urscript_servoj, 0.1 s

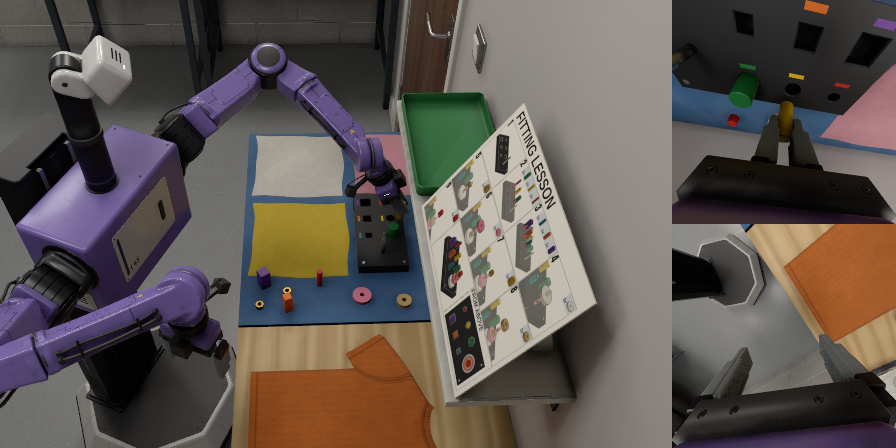R joints 153 58 52 120 88 112 -74, 390 -229 251, -1 0 -100, 100 0 -1, 94. L joints 132 67 34 100 -85 -64 78, 577 446 77, 43 20 -88, -42 91 0, 18. Torso joints 654. Base. Camera 851 -734 1367, -24 62 -75, 93 38 2
servoj([2.6618, 1.0056, 0.9012, 2.0995, 1.5402, 1.9466, -1.2944]) # right
rq_move(0) # right
servoj([2.3035, 1.1690, 0.5979, 1.7494, -1.4921, -1.1212, 1.3550]) # left
rq_move(205) # left
set_torso([0.654])
set_base([0.000, 0.000, 0.0000])

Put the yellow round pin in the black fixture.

servoj([2.3587, 1.2291, 0.5660, 1.8391, -1.5308, -1.1723, 1.4091]) # left
rq_move(255) # left
set_base([0.000, 0.000, -0.0001])
